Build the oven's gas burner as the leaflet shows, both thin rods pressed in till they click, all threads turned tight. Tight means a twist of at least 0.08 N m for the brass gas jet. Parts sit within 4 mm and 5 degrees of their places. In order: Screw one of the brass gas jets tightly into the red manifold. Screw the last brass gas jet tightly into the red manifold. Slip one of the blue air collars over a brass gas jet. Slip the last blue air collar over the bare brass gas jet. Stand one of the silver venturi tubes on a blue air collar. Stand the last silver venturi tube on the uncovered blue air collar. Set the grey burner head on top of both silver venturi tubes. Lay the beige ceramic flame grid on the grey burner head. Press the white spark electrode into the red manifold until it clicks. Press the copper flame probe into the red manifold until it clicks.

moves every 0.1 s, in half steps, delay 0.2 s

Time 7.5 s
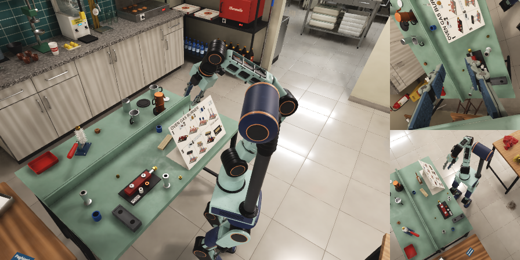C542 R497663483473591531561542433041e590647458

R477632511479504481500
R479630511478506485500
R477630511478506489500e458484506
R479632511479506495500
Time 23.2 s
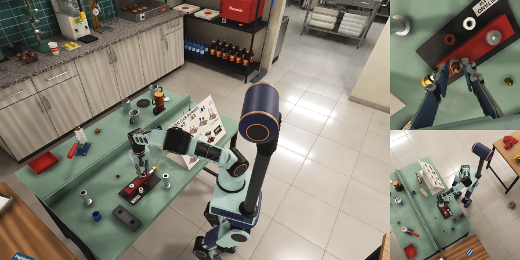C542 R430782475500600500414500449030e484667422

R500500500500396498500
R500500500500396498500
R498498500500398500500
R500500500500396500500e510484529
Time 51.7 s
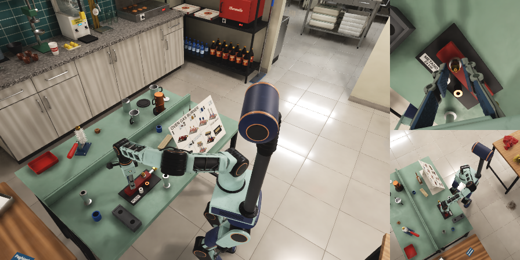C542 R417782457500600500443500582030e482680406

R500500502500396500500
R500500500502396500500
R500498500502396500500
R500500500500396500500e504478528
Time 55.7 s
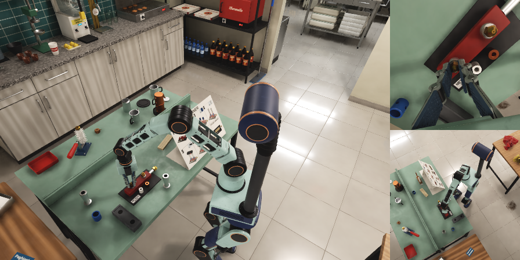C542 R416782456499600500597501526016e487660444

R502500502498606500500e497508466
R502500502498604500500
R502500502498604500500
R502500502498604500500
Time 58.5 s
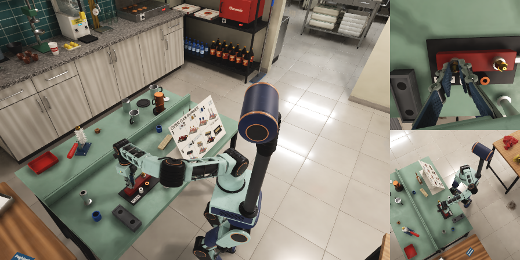C542 R416782457499600500548500588016e480688400

hold
hold
R502498500500500500513
hold
hold
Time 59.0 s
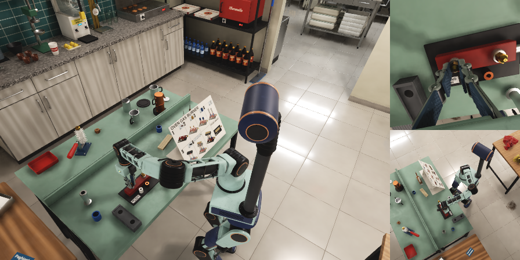C542 R416782456499600500557500582016e480689400

hold
R500502500500476500500
R500502500500434500500
R500500502500406500500e502478516
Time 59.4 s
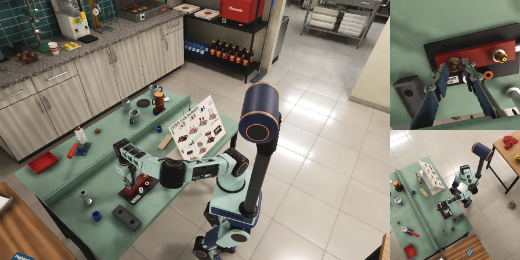C542 R417782456499600500557500582030e480689399

R500498502502398500500
R500500500502396500500
R500500500502394500500e505474520
R500500500502396500500
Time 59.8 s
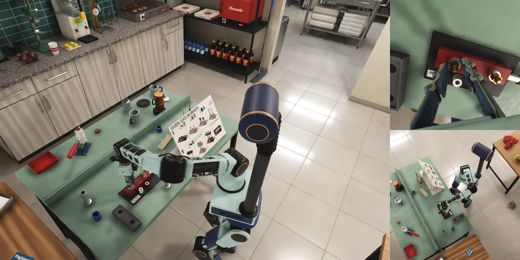C542 R417782457499600500499500600030e481685403

R500500498500396500500
R498498500500396500500e504474526
R500498502502396500500
R500500500502396500500
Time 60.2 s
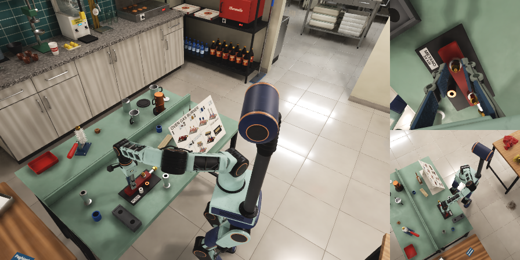C542 R417782456499600500436500577030e482678408

R500498500502396500500
R500500500500396500500e504478528
R500500500500398500500
R500500500502398500500
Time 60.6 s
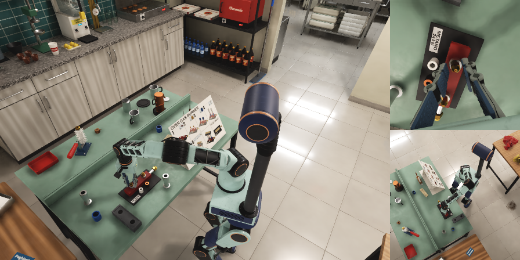C542 R417782457500600500400500498030e483673414

R500498500502396500500
R500500500502396500500e504482530
R500500500500394500500
R500500500500394500500
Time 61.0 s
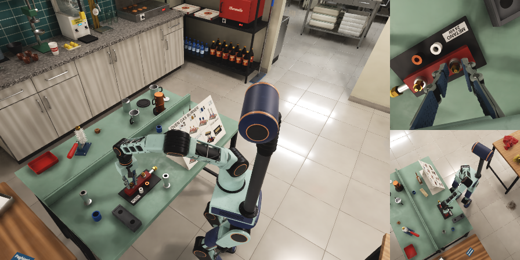C542 R417782456500600500430500429030e484668420

R500498500502396500500e504486530
R500500500502396500500
R500500498502396500500
R500500502500396500500
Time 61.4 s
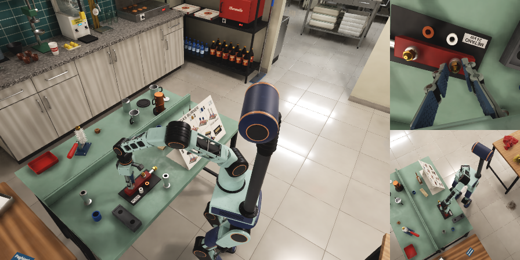C542 R417782457500600500501500400030e485664427

R500500500500396500500e502490530
R500500500502398500500
R500500498502396500500
R500498500500396500500
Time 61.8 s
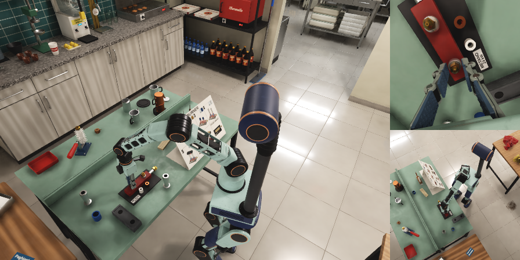C542 R417782457500600500572500430030e486662435

R500500502500398500500e504494530
R500500500502398500500
R500500498502396500500
R498498500500394502500
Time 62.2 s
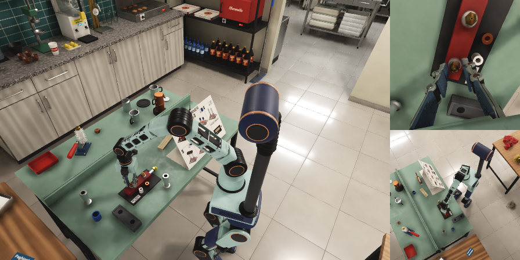C542 R417782457500600500600500501030e486660441

R500500502500396500500
R500502500500420500500e500498518
R500502498500462500500
hold
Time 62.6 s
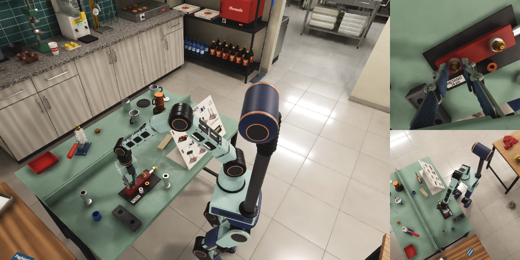C542 R417782457500600500570500572030e487660449

R500500500500500500500
R500500502500500500471
hold
hold
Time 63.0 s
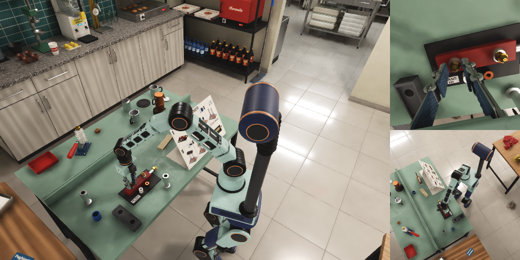C542 R417782456500600500557500583030e487660449

hold
hold
hold
R500500500500508500500
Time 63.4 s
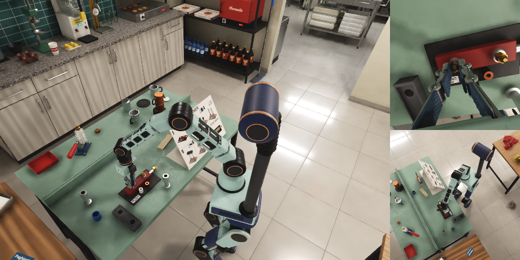C542 R417782456500600500556500583017e487660449

R500500500500546500500
R500500500500588500500
R500500502498606500500
R500500502498610500500
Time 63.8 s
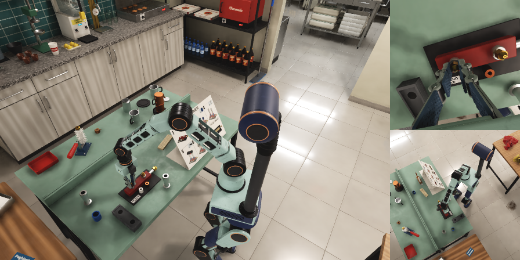C542 R417782456500600500568500573016e487660448

R502500502498610500500e499506464
R502500502498610500500
R502500502498608500500
R502500502498608500500
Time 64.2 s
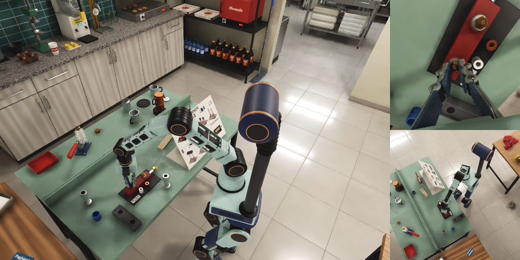C542 R416782456499600500600501501016e486660441

R502500502498610498500
R502500502498610498500e495512460
R504500501500610498500
R504500501500610498500
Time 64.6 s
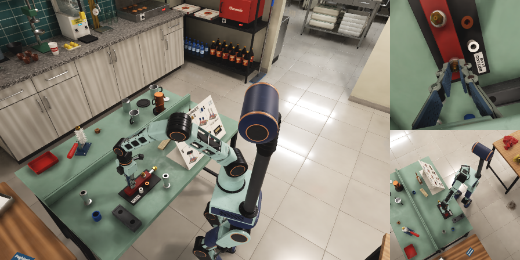C542 R416782456499600500576500435016e486662435

R504500501498610498500
R504500499498610498500
R504500499498610498500e495520460
R504500499498610498500
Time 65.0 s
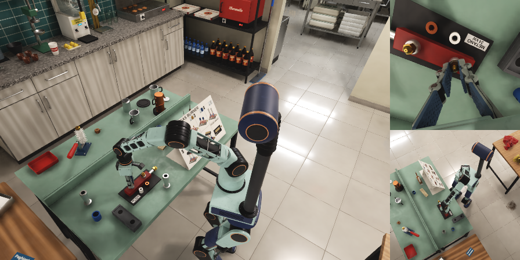C542 R416782457499600500493500400016e485665427

R504500499498610500500
R504500499498610500500
R504500499498610500500e495526466
R504500499498608500500
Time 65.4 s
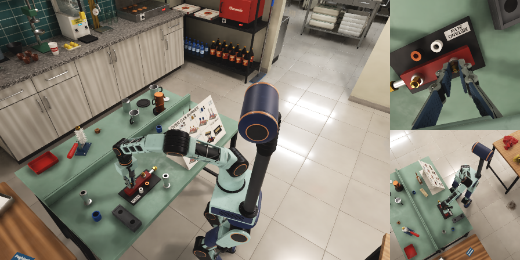C542 R416782457499600500429500430016e484669419

R504500499498610500500
R504500499496610501500e494526469
R504500497498610500500
R502500498498610500500
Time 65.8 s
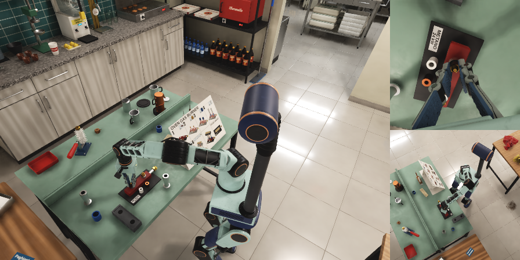C542 R416782457500600500401499515016e483674412

R502500498498608500500
R502500500498610500500e495532475
R502500500498610500500
R502500500498610500500
